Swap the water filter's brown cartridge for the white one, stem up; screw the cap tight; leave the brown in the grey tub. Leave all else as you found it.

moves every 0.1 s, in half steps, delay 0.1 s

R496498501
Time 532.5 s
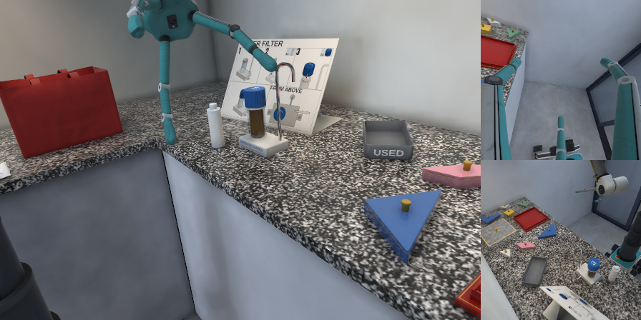C524 R486520352527549417404509474175t500404700i583548700m417548700e493429349

B504500500
B515500500
R499498502 B530500500
B543500500
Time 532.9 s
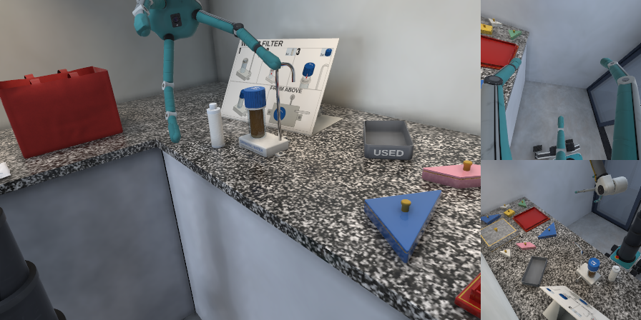C524 R488520355527549417404509474175t500404700i583548700m417548700e495429351

B552500500
B558500500
B559500500
B554500500
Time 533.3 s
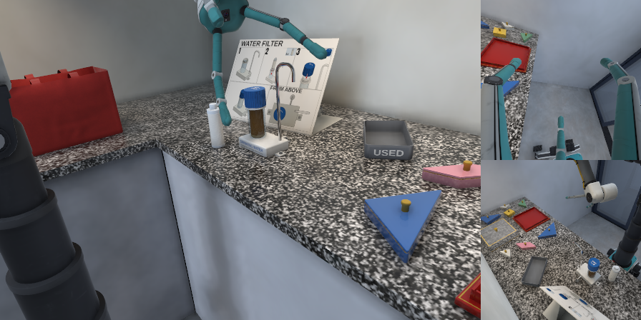C524 R507520370527549417404509474175t500404700i583548700m417548700e512429365

B546500500
B535500500
B521500500
hold
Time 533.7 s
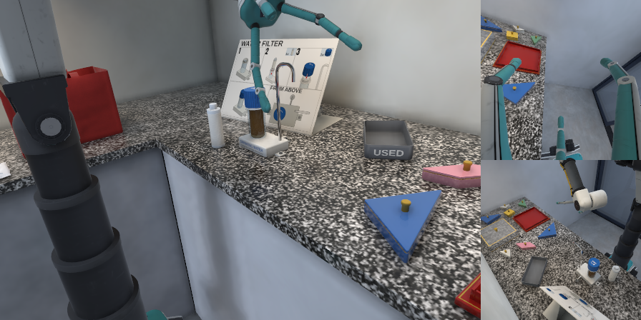C524 R522520381527549417404509474175t500404700i583548700m417548700e528429377

hold
hold
hold
hold
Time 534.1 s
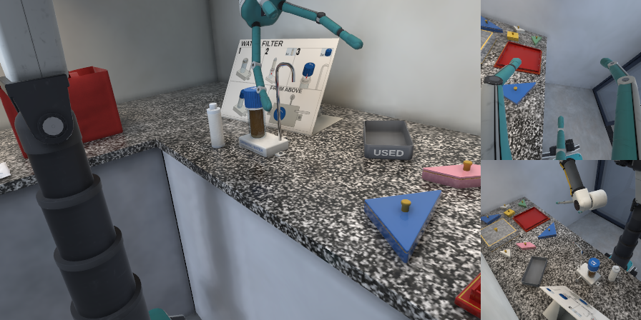C524 R522520381527549417404509474175t500404700i583548700m417548700e530429378

hold
hold
hold
hold
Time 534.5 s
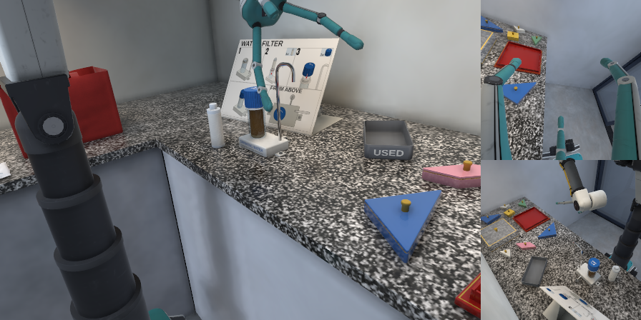C524 R522520381527549417404509474175t500404700i583548700m417548700e530429378

R490490530506498492500t500501500i499499500m501499500
R481482560514494483500t500507500i494497500m506497500
R466474594536484462500t500512500i490494500m510494500
R454470610561474446500t500511500i490495500m510495500
R450470610586468440500t500511500i491495500m509495500
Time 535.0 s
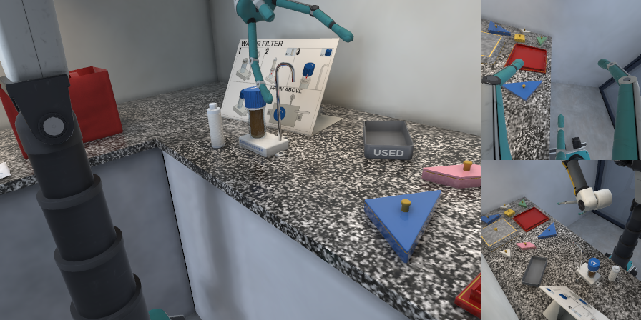C524 R521518389534552422406519472164t500411700i577544700m423544700e527426384

R451472601605466447500t500511500i491495500m509495500
R459476592618468468500t500511500i491494500m509494500
R464480588624472489500t500511500i491494500m509494500e500460364
R471484590621480519500t500511500i491494500m509494500e520502299
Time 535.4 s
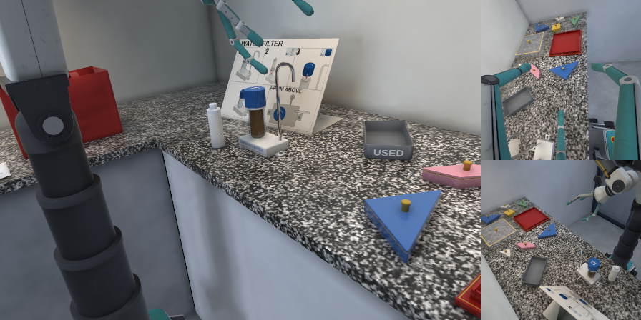C524 R515515410564568465423561479136t500426700i565537700m435537700e521414385

R473486594613486541500t500511500i490495500m510495500e531554260
R475486610595492557500t500511500i490495500m510495500e530586284
R478488626574498563500t500511500i490495500m510495500e527596349
R477492643553506555500t500511500i490494500m510494500e526568454
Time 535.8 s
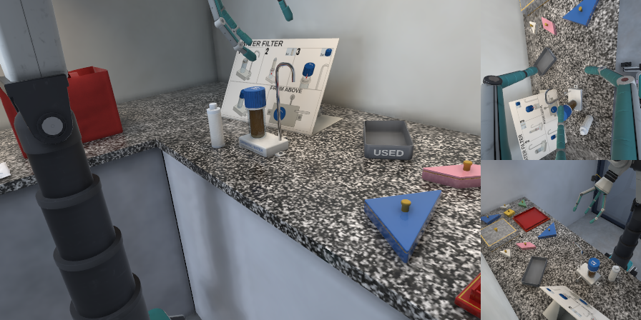C524 R510515429551583520414551510108t500441700i553531700m447530700e525418353

R476500654534512544500t500512500i490494500m510494500e524536543
R477510662506516540500t500505500i490494500m510494500e521514615
R480518665480518544500t500507499i491495499m509495499e515514659
R487528661458518548500t500501500i499500500m501500500e507530686
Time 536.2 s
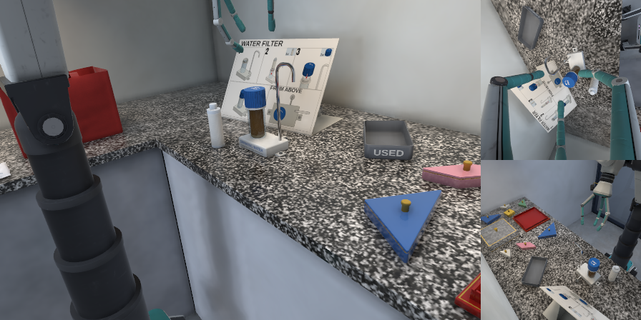C524 R505515453529588538405521523079t500454700i540523700m460523700e528425356

R495538652446518548500t500504499i496497499m504497499e495548700
R498550628450514541500t500501500i501500500m499500500e485560682
R499556599463510528500
R500546561479506515500
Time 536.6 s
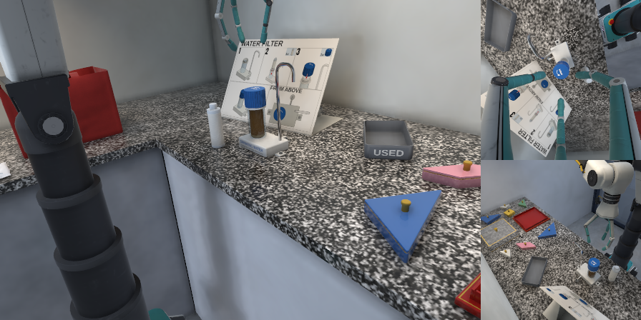C524 R503522477507599509405504530069t500458699i535520699m465520699e527430389

R499528530
R499510509
hold
hold
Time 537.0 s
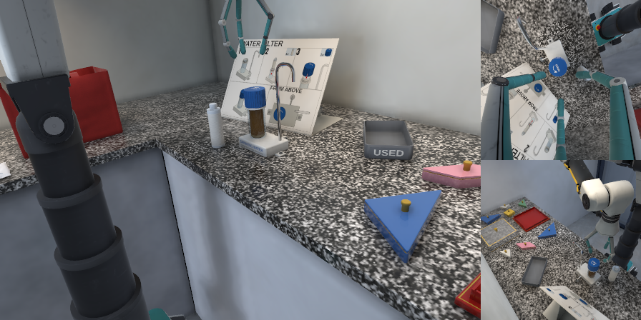C524 R503528484500600499405500533071t500458699i537521699m463521699e526436400

hold
R496498501500500500500
R496498501
R501512496
R507532489
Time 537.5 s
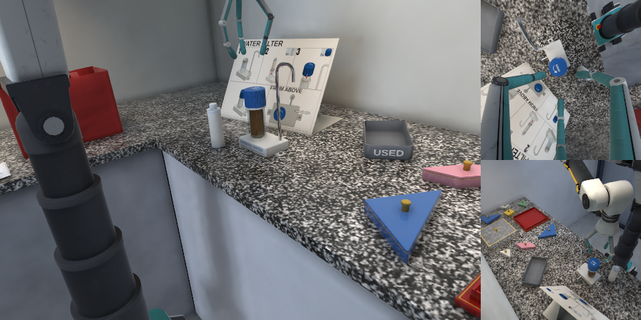C524 R503528484500600500405500533071t500458699i537521699m463521699e526436400

R511556482
R511576482
R508588485
R503594491500502500500
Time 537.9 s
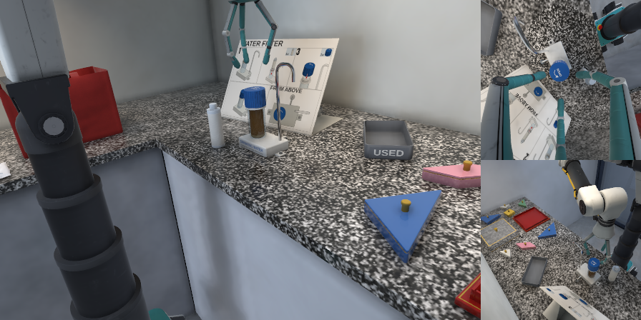C524 R504536482500600500405500533072t500458699i537521699m463521699e527440399

R499584496
R498570499
R498546499
R496524501
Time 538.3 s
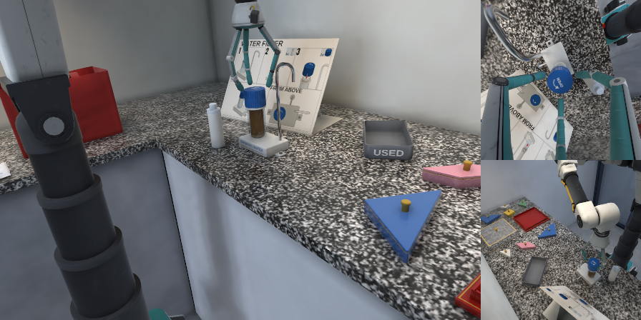C524 R505550481500600500406500533072t500458699i537521699m463521699e529447400

R496508501
hold
hold
hold
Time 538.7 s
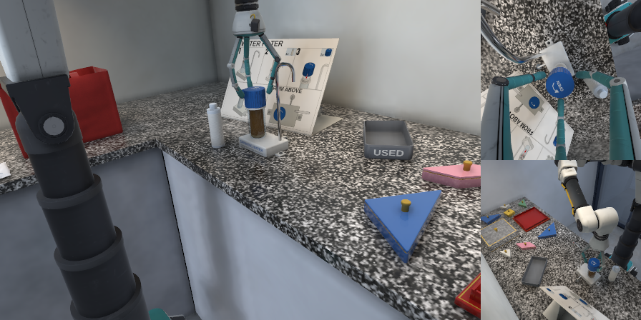C524 R505554481500600500406500533072t500458699i537521699m463521699e529449401

hold
hold
R494494500
hold
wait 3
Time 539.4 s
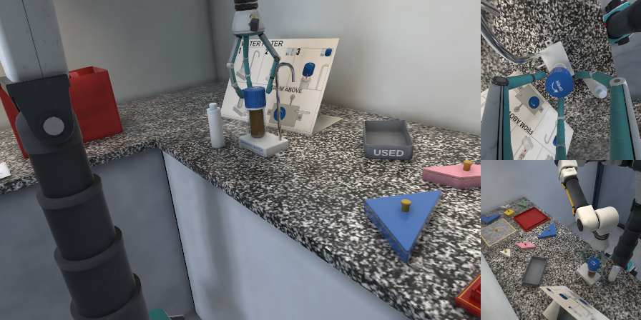C524 R505553480500600500406500533072t500458699i537521699m463521699e529449401

Rt500503500i497499500m503499500
Rt500505500i496498500m504498500
Rm504498500
Rt500505500i496498500m504498500
Rt500505500i496498500m504498500
Rt500499500i496498500m504498500
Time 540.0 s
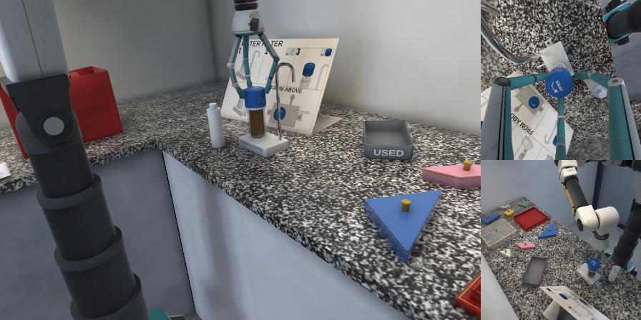C524 R505553480500600500406500533062t500463699i533519699m468519699e529449401

R496498501t500499500i496497500m504497500
Ri496497500m504497500
Ri496498500m499500500
Ri496498500m499501500
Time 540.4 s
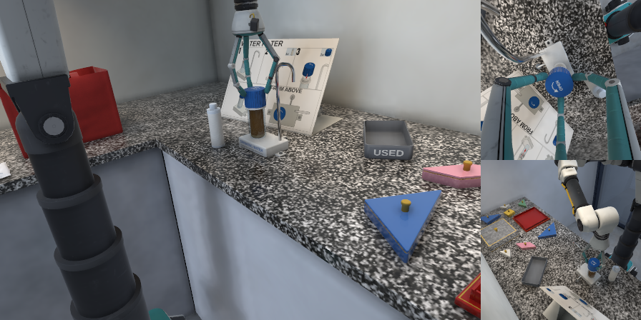C524 R505553481500600500406500533056t500462699i528516699m471516700e529449401

Rt500508499i491495498m510494498
Rt500521495i476486492m526485492
Rt500532491i463478485m539478485
Rt500532490i461477483m539477484
R498498501500498500500t500531491
R496498501500492500500i462476483m538476484
R496496501500486500500
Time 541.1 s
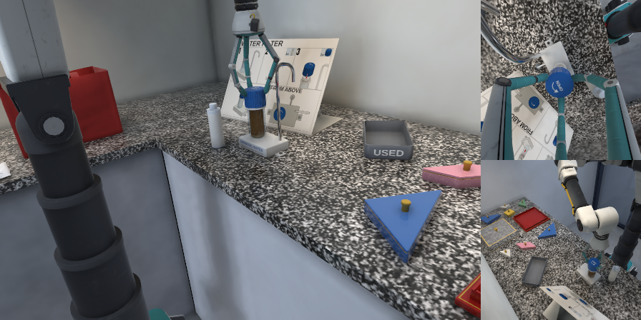C524 R505553480500600500406500533051t500465698i525516699m473517699e529449401

R496496501500474500500
R498496501499458498500
R499496502499438498500i465474484m541478484
R499498504501416498500e502508499
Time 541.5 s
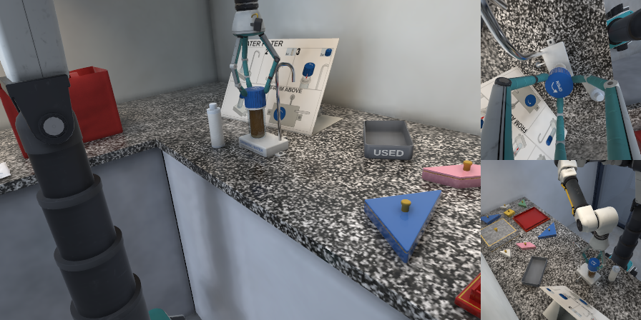C524 R505553480499600500403499525051t500465698i523517699m471514699e529450401

R499498504502394499500i467472484m542480483
R497496505500378500500
R497496505500368500500
R497496505499366498500i463475484m537476485
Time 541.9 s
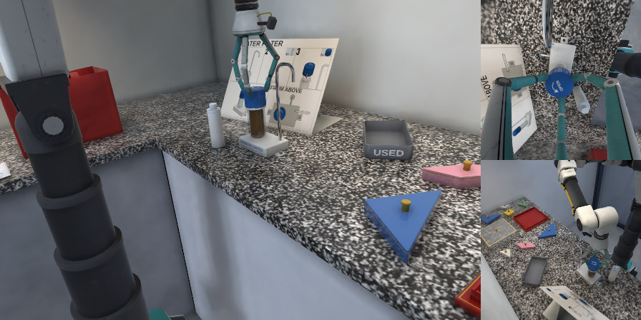C524 R505553480500600500405500469051t500465698i526515699m475517699e529451400

R497498503502364499500e504510493
R497498503502364499500i461476484m534474485
R495498504502364499500
R495498506500364500500
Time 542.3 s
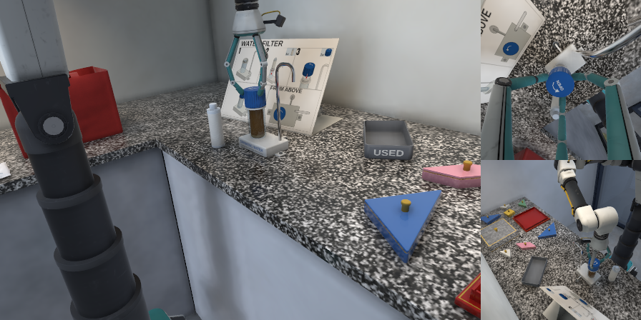C524 R505553480500600500452500412051t500466698i528514699m476518699e530453400

R494498506500364500500
R494498506500364500500
R491498505502364499500t500529492m535473485e503508495
R491498505502364499500
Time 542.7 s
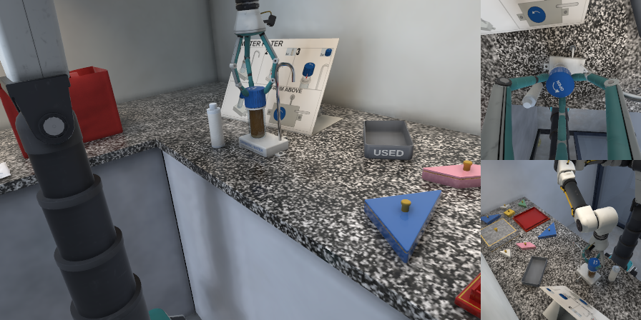C524 R506553480500600499526499404051t500466698i527515699m475518699e530455400

R490498503500364500500
R490498503501364502500i461475483m535472484
R490498503501364502500
R488498502501364502500
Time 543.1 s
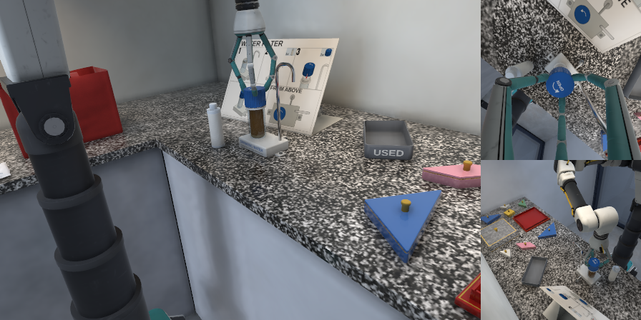C524 R506553480501600500586499448051t500466698i527516699m475518699e530456399

R488498502500364500500e503510495
R487498500500364500500e501506498
R489498499498364501500
R489498499498364501500
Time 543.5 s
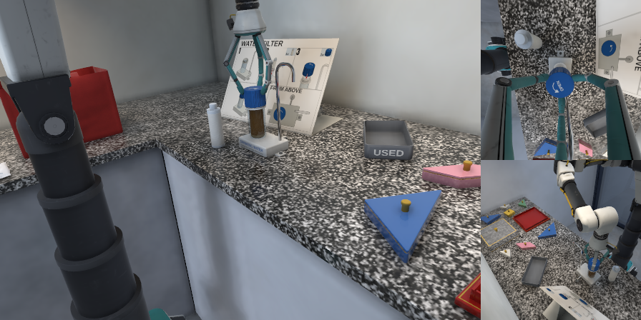C524 R506553481501600500598499522051t500466698i526516699m474517699e531457399

R491498497498364501500
R491498497498368501500
R493498496498384501500
R493498496498408501500
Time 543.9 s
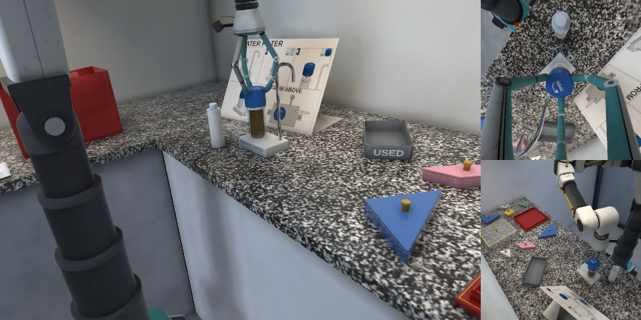C524 R506553481501600500556499583051t500466698i525516699m473517699e531459399

R493498496499442502500
hold
Ri464473483m538474484
R494498495500496500500
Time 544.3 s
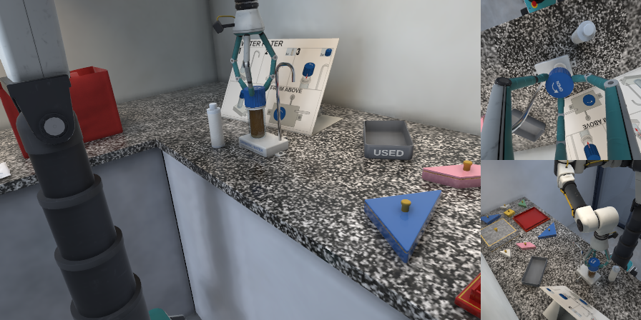C524 R505553481500600500520500598051t500466698i524516699m472516699e531460398

hold
hold
Rt500528493i465474485m537475485
R494500495498502501500t500513498i483487495m518488495
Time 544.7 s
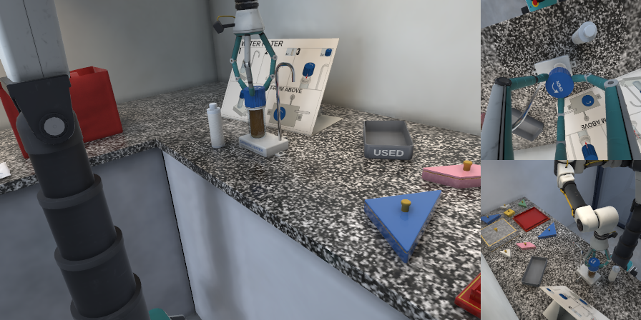C524 R505553481500600501517499599051t500466698i525516699m473516699e531460398

R494500495498504501500t500499500i500500501m500500501
R494500495498506501500i501500500m499500500
R495500497498510501500t500498500i501500500m499500500e500498500
R497500497500528500500t500498500i501500499m499499499
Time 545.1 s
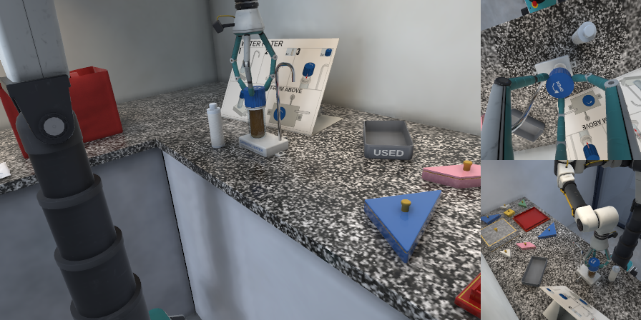C524 R505553481500600500519500598056t500464698i526518699m470519700e531460398

R498500499500552500500t500497500i502501500m498499500
R498500499500588500500t500498500i503501500
R496498499500616500500t500501500i502501500m499499500e499494502
R496498501500634500500t500501500
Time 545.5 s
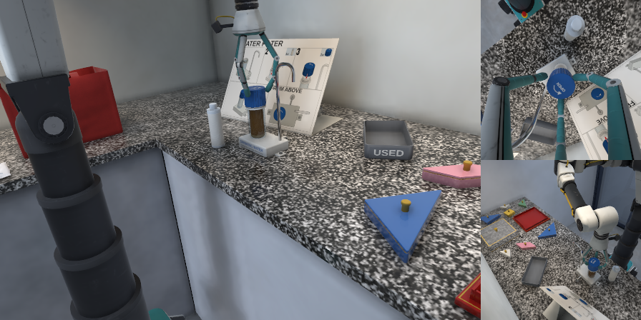C524 R505553480500600500550500586061t500462698i529519699m468519700e531459398

R496496501500642500500
R496498501500644500500i501501500m499501500
R498498501500646500500i502501500e499492502
R498498501500646500500t500499500i503501500
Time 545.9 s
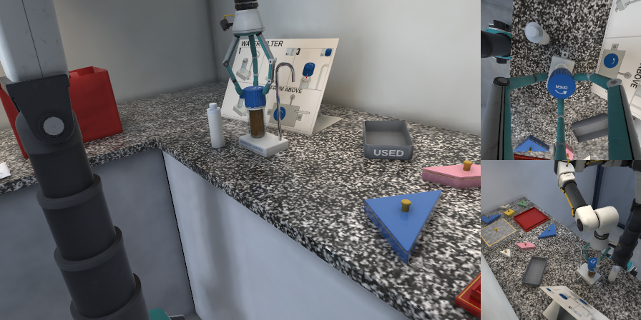C524 R505553481500600500597500524061t500463698i530519699m467519699e531458398

R496498501500646500500t500499501
R496498501500646500500t500498501i502500500
R496498501500646500500m499500500e499490498
R499498502500646500500
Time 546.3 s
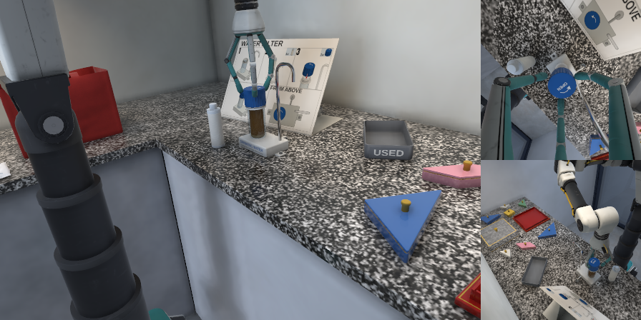C524 R505553481500600500583500445064t500461699i533520699m467519699e531457399

R498498501500646500500
R498496501500646500500
R498498501500646500500
R498498501500646500500e498484501
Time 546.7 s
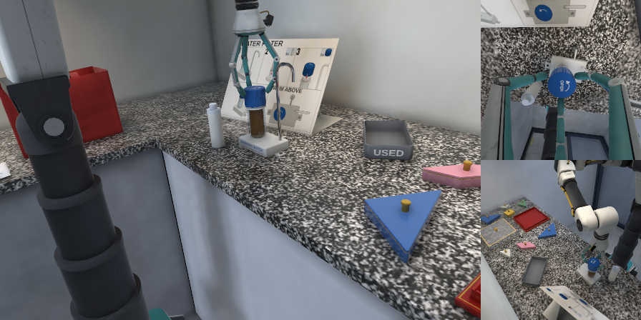C524 R505553481500600500516500401065t500461699i533520699m466519699e530455399

R498498501500646500500
R496496501500646500500i501500500
R496498499500646500500
R498498501500646500500
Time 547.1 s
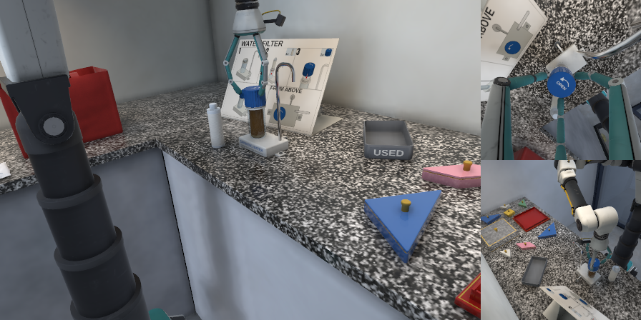C524 R505553481500600500446500416065t500461699i533520699m466519699e530452400

R498498501500646500500
R498498499500646500500
R498498499500642500500e497484503
R498498499500624500500
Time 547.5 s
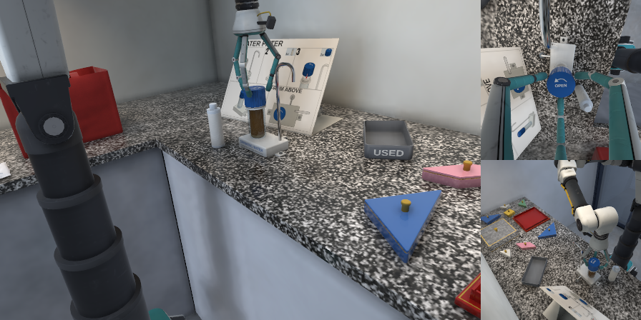C524 R506553481500600500400500493065t500461699i534520699m466519699e529451400

R498498499500598500500
R496498499500562500500
hold
R496498501
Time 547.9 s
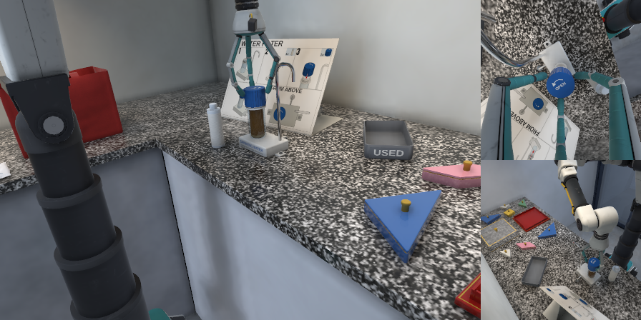C524 R506553481500600500410500544065t500461699i534520699m466519699e529448401

hold
hold
hold
Rt500505500i496498500m504498500
R498498499498496501500
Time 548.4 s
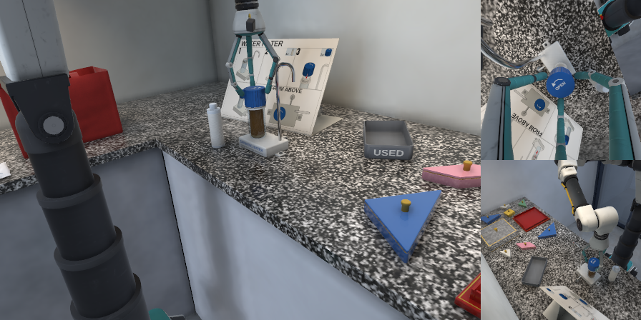C524 R506553481500600500411500546065t500461699i534520699m466519699e529448401

Rt500505500m504498500
R498498501500494500500t500499500i496498500m504498500
R496498501500488500500t500499500i496498500m501500500
R496498501500478500500i496498500
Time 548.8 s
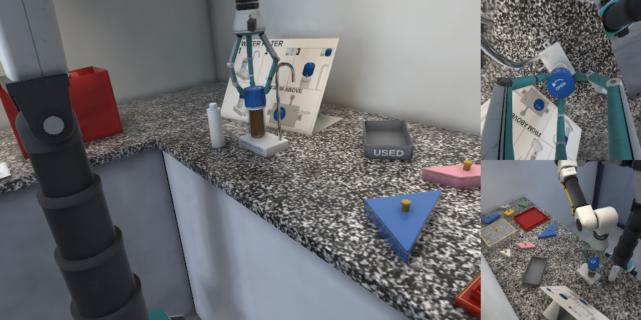C524 R506553481500600500410500544057t500464699i529517699m470517700e529448401

R498498499500458500500t500507499i493495499m509495498
R498498501500436500500t500520495i478487493m524486493
R498496501500408500500t500531491i465478486m537479486
R498496501500386500500t500532490i462476484m539477484
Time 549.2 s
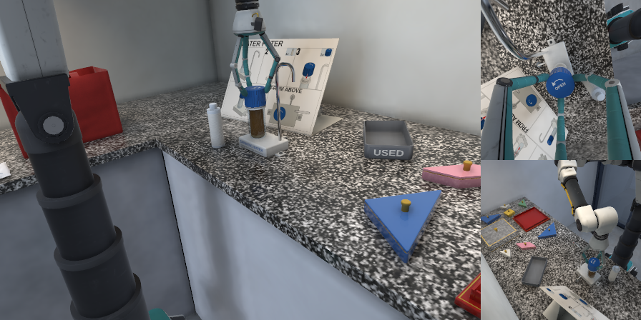C524 R505553481499600500402500519052t500467699i527517699m472516699e529449401

R498496501502372499500e504510493
R496496501501366498500i463475484
R496496501501362498500
R496496501499362498500
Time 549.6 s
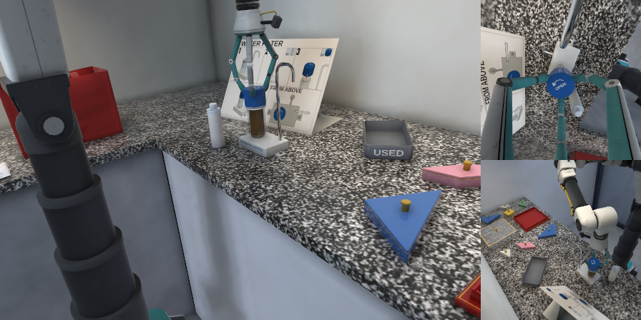C524 R506553480500600500413500450051t500468698i526518699m473517699e530451400

R497496503500362500500
R495496504500362500500
R494496502500362500500e504510493
R494496502502362499500
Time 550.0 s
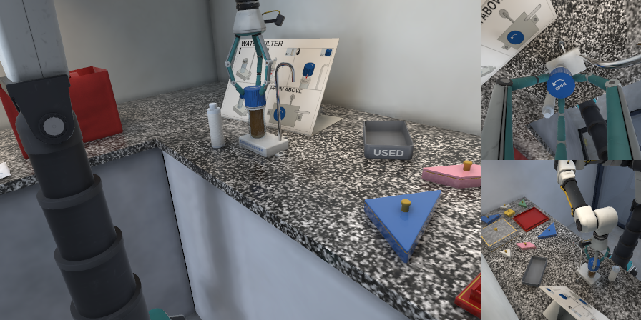C524 R506553480500600499473499404051t500468698i526518699m473517699e530454400

R494496502502362499500
R494496502502362499500
R494496502500362500500
R494496500500364500500e503508495
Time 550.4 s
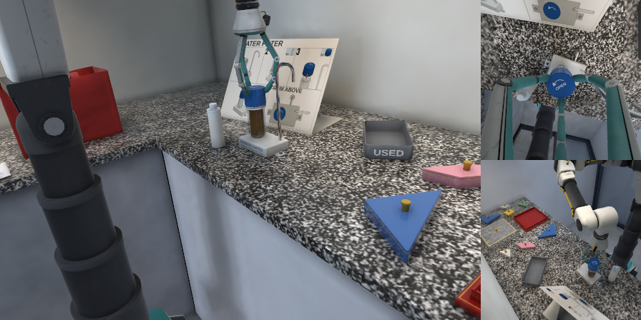C524 R506553480500600500549500413051t500468698i526518699m473517699e530455399

R494496500500364500500
R494496500500362500500
R494496500500362500500t500529492i463473484m539476484
R494496500500362500500
